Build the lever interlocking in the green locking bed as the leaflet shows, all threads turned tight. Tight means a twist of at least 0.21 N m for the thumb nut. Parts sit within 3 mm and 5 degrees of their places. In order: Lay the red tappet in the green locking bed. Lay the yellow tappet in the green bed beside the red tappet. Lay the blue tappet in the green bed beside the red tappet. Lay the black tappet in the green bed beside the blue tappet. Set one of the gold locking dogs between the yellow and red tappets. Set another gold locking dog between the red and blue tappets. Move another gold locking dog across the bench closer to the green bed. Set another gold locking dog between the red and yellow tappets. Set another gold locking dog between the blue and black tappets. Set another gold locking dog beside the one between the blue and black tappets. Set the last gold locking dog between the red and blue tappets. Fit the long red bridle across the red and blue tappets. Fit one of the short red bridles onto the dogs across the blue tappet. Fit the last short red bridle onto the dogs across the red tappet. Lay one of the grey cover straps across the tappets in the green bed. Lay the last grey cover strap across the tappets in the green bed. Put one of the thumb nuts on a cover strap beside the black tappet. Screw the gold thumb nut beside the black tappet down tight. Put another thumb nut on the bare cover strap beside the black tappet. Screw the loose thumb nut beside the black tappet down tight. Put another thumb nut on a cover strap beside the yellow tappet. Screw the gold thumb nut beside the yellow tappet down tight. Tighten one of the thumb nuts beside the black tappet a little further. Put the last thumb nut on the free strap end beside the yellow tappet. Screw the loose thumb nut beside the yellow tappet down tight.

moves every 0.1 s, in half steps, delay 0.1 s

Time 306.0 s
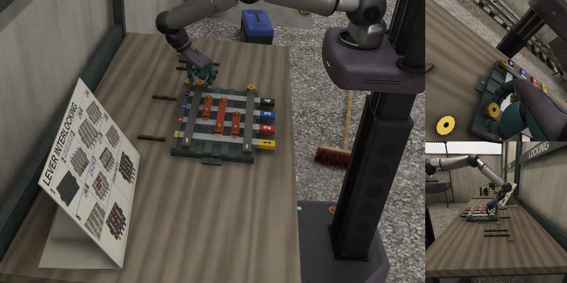C538 R498725629500600500598500481039t515520624i523574625m506573625r490541561l479540556e531623591

R503500499500412500500i500499500r500500502l500500502
R503498499500378500500r500500502
R503498499502362501500r500500502
R502498501502358501500l500500501
R502496501503356499500r500499501
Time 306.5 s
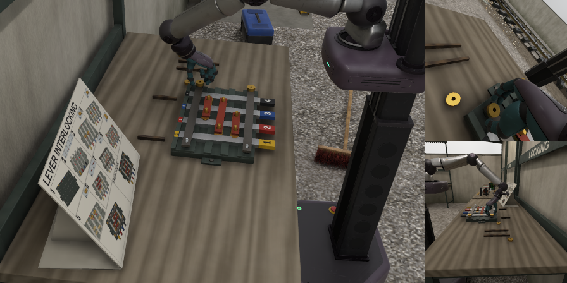C538 R498725629499600500583501556037t515521624i524573625m506573625r490541565l478540559e535618573

R502496501503356499500r500499501
R502498501503356499500l501499501
R503498499503356499500
R503498499502356501500
R503498499502356501500
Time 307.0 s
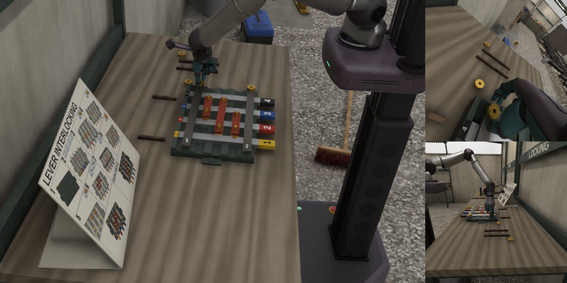C538 R498725630500600500506500600037t515521624i524573625m506573625r490540566l479539560e542609561

R503500499502356501500
R503500499502358501500e487482543
R505500498500358500500e477496562
R505498498499358502500
R505500498497356501500e462518588
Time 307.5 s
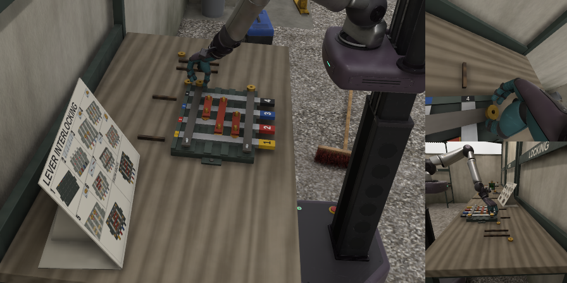C538 R498725630500600501413499549037t515521624i524573625m506573625r490540566l479539560e541603569

R507500499497356501500
R506500501498356499500
R508500501498358499500e466546590
R507498503498358499500e470554576
R507500503498358499500e473562565
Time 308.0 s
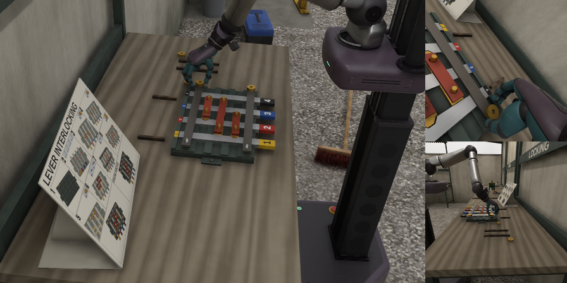C538 R498725629499600501413500451037t515521624i524573625m506573625r490540566l479539560e534610586

R507500503498356499500e477564556
R505500504500356500500e481566542
R505500504500356500500
R505500504501358498500
R504498502501358498500
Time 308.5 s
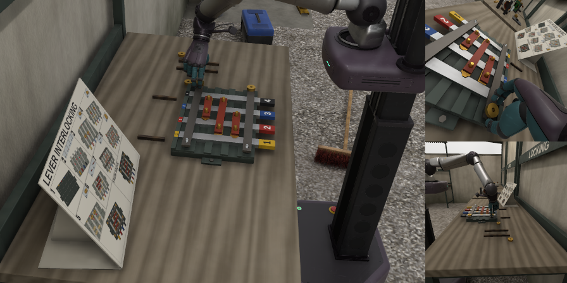C538 R498725629499600500497500400037t515521624i524573625m506573625r490540566l479539560e530623594

R504498502501358498500
R502498501501358498500
R502500501501360498500
R501500498501360498500
R501498498501358498500
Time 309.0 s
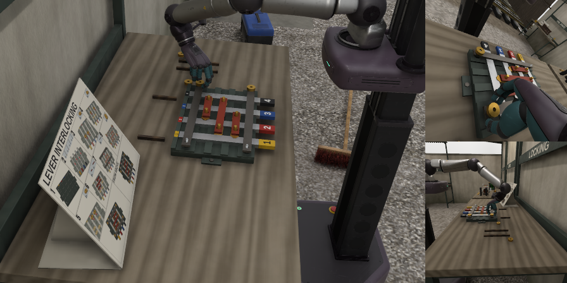C538 R498725629499600500584501445037t515521624i524573625m506573625r490540566l479539560e530633588

R501498498500358500500
R503498499500358500500
R502498501502358501500
R502498501502358501500
R502496501503364499500
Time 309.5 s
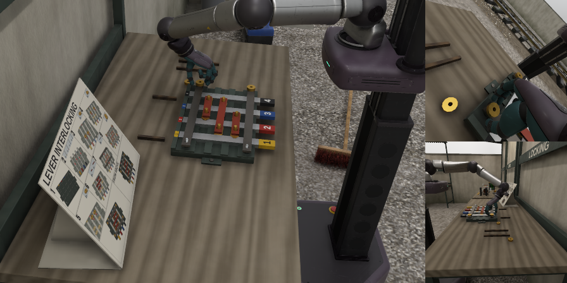C538 R498725629499600499591501542037t515521624i524573625m506573625r490540566l479539560e535633565

R502498501503402499500
hold
hold
R503500503
hold
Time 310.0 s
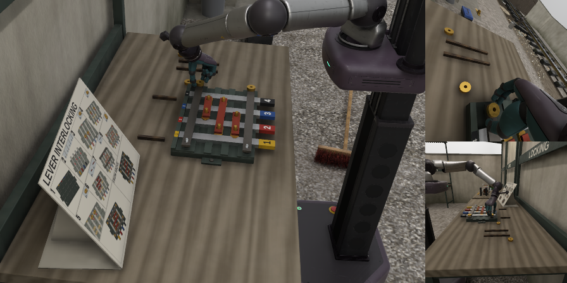C538 R498725629500600500565500576037t515521624i524573625m506573625r490540566l479539560e540631554

hold
Rt500505500i500496500m500495500
hold
Rt500505500i500496500m500495500
Rt500505500i500496500m500495500
Rt500504500i500496500m500495500
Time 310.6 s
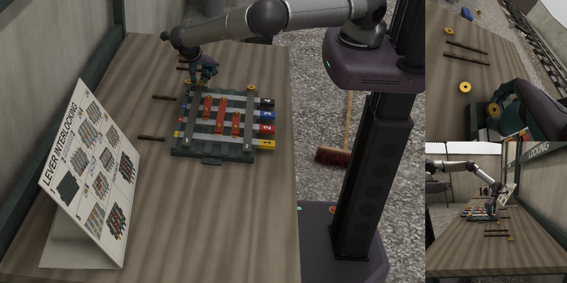C538 R498725629500600500565500576027t515526624i524568625m506568625r490540566l479539560e541631554

Rt500504500i500496500m500500499
Rt500501499i500501500m500499499
Rt501509497i499497499m500495498r500500499l500500499
Rt501517495i499493498m499490497r500500497l500500497
Rt502520494i499490497m499489496l501500497
R502498501500522500500r500500497
R504498502499564502500r500500497l501501497
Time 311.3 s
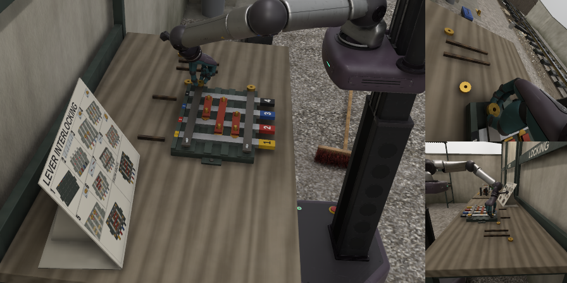C538 R498725629500600500567500575021t515529624i524565625m506566625r491540563l479539557e540631555

R504498502499604502500t501519494m500489497
R503498503498628499500t501520494r500500497l500500498
R503498503498636499500i498491497m500490496r500500497l500500498
R504498502498638499500t502521493i498490497m500489496l500500498
R504498502497638501500r499501498l500501498
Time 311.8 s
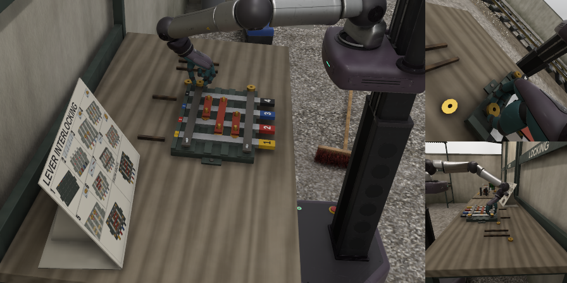C538 R498725629499600501600501500021t515529624i524565625m506565625r491540559l479540553e532635575

R502498501497640501500
R502498501497640501500
R502498501497640501500r500501499l500501499
R502498501497638501500
R502498501497638501500
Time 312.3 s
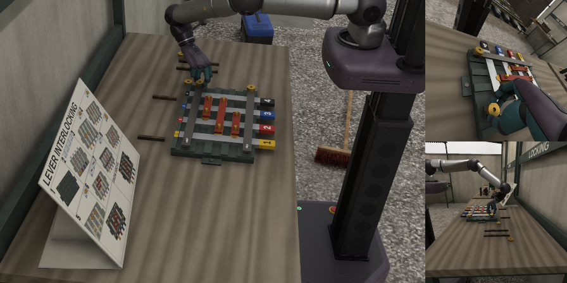C538 R498725629499600501554501416021t515529624i524565625m506565625r490541557l478541551e530630592

R500498500497638501500r500501499
R500498500497640501500
R500498500497640501500
R500498500499638502500
R500498500499638502500e517440462
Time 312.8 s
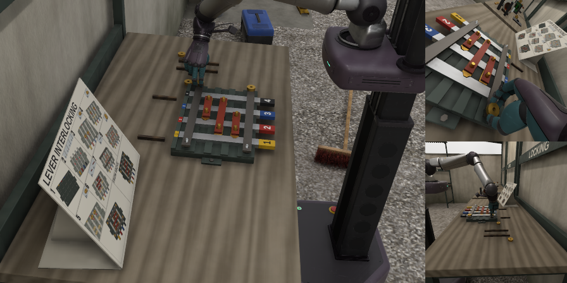C538 R498725629500600500468500405021t516529624i524565625m506565625r490542556l478541551e531621594

R500498500500638500500
R500496500500638500500
R500496500499638502500e528448429
R500496500499638502500
R500498500499638502500e534464410
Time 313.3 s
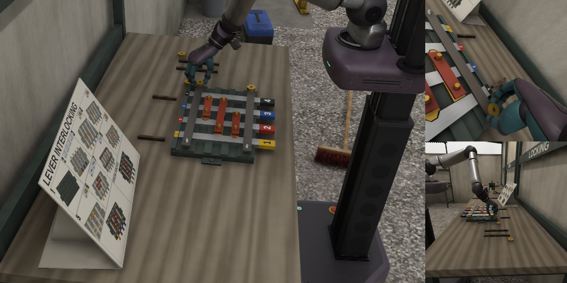C538 R498725629500600500403500475021t516529624i524564625m506564625r490542556l478541551e535609585

R499496502500638500500
R499496502500638500500t500523492m500492496r499501499
R499496502500638500500
R501496503502638501500
R499496502500638500500
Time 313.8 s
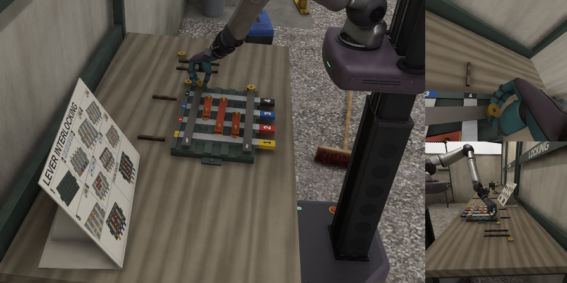C538 R499725629499600499433500574020t511529624i524564624m506563624r489543556l478541551e543602565

R498498499500638500500t507523493m500494498e507530455
R499498497500616500500
R499498497501574498500t513522493m500493498
hold
Rt516521493i497491497m500492497
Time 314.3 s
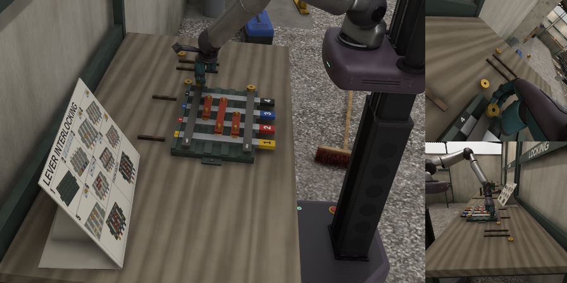C538 R499725629499600500497500600018t506531623i525564625m506564625r489543556l478541551e544607559

R499496502500502500500t517521493i497490497
hold
Rt513516496i498492498m500494498
Rt504506499i499496499m500499500
Rt497499500i501500500m500504501
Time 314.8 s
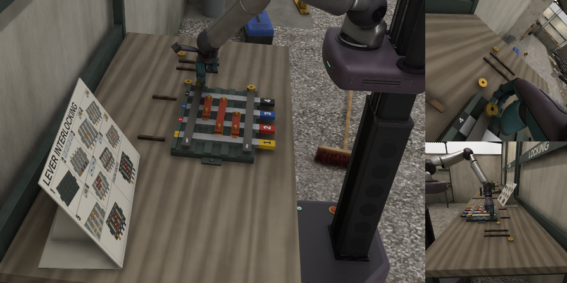C538 R500725629500600500498500600018t508531623i524566625m506561624r489543556l478541551e544607559

Rt498497500i501502500m500506501
R496498500t499495499i500504499m500507500
Rt505489500i500510500m500511500r500500503l500500503
Rt508490501i499507500r500499503l500499503
Rt507494501m500504500r500498507l501498506
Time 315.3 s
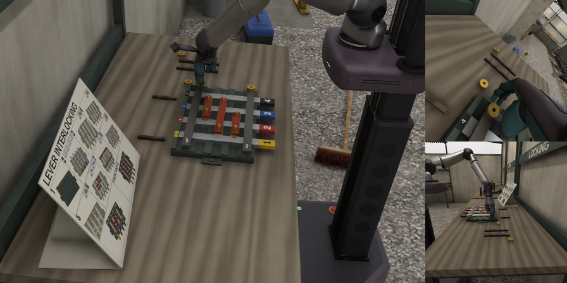C538 R498725629499600500498500600039t510520623i525574625m506574625r490542558l478541553e544607559

R501496503t504499501r500499503
R500476504500498500500r500500502l500500503
R499458513500492500500t501501500r500500502l500500502
R489456550500464500500m500500501
R479468591500434500500r500500502
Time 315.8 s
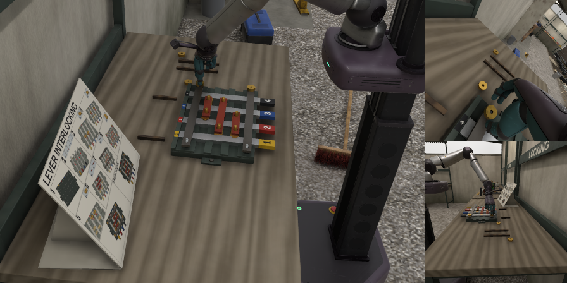C538 R498721630499600500495500600041t514519624i524575625m506575625r490541563l478540558e544605560

R471482627500410500500r500500502l501500501
R467492641502398501500
R466496638502400501500e483464709
R468498630501404503500r500499501e504470725
R473498613499416502500e525478722
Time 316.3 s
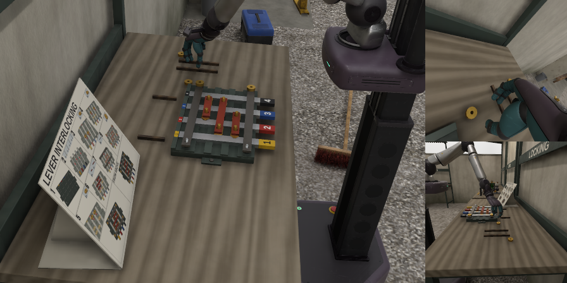C538 R491718658501600500432500574040t514519624i524575625m506575626r490541565l479539559e540595597

R480496594499430502500
R483496576499442502500
R483496567499448502500e565504667
R480494568501452503500e559516641
R476492582500444504500e532540600
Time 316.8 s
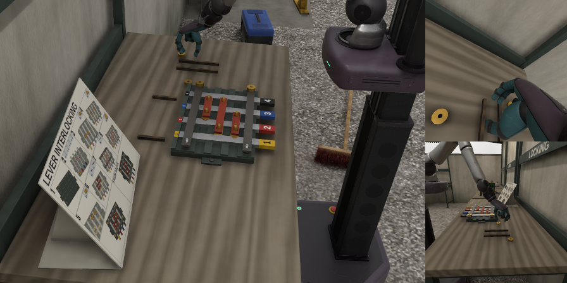C538 R486718674500600500407500538040t514519624i524575625m506575626r490540566l479539559e551594634

R474494598501430503500
R477500606500422500500
R481506601501422498500
R485508596501428498500
R486516579501438498500
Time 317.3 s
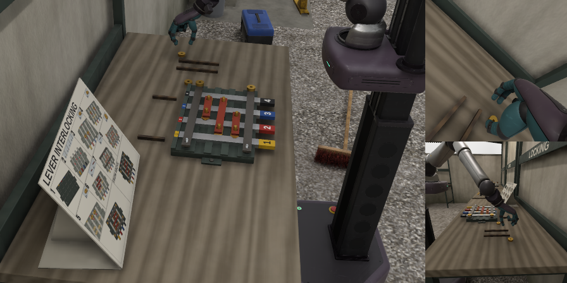C538 R480718695499600500401499488040t514519624i524575625m506575626r490540566l479539559e551612648

R491530555501454498500
R495538531500472500500
R499528513
hold
R500502500
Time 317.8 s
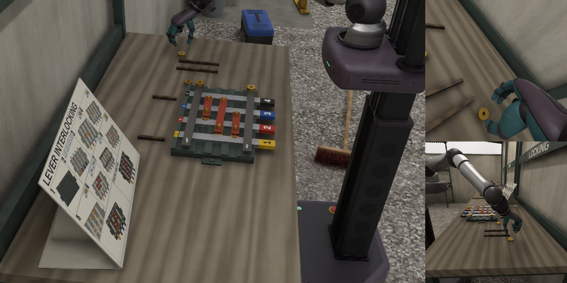C538 R479724703500600500406500467040t514519624i524575625m506575626r490540566l479539559e552629655

hold
R501498498
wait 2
R502496496
R500496496
hold
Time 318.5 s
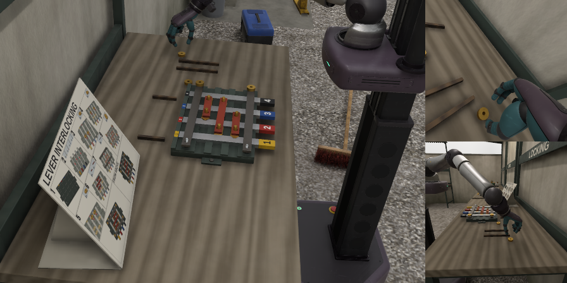C538 R479724703499600500406499467040t514519624i524575625m506575626r490540566l479539559e552630655

hold
hold
R503512497
R503528497
R506544496
R505552498
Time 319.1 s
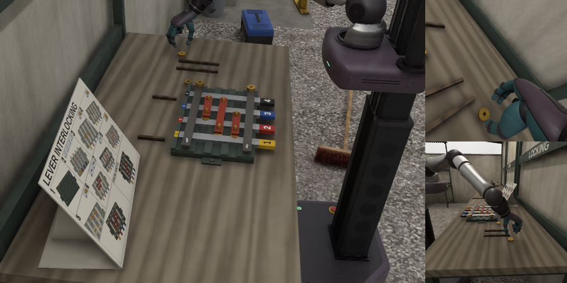C538 R479727702499600500406499467040t514519624i524575625m506575626r490540566l479539559e552633655

R503548497
R503538497
R502522496
R503510499503500499500
hold
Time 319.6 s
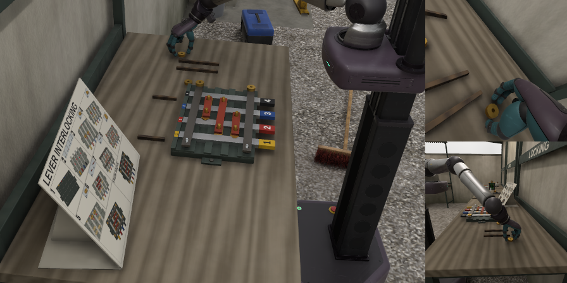C538 R479735702499600500406499467040t514519624i524575625m506575626r490540566l479539559e552639656

hold
R502498496500500500500
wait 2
Rt501504500i500496500m500494499
hold
Rt500504501i500496501m500495500
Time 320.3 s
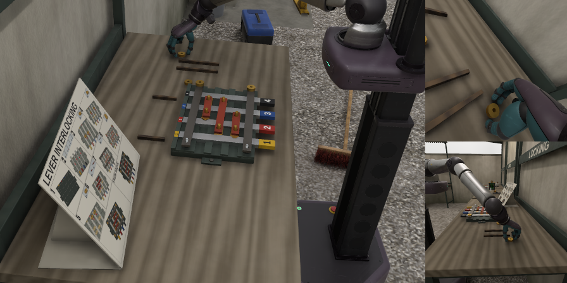C538 R479736702500600500406500467036t515521624i524573625m506572625r490540566l479539559e552639655

Rt500503500i500496500m500496500
Rt500504500i500496500m500496500
Rt500505500i500495500m500495500
Ri500496500m500496500
Rt500499500i500495500m500501500
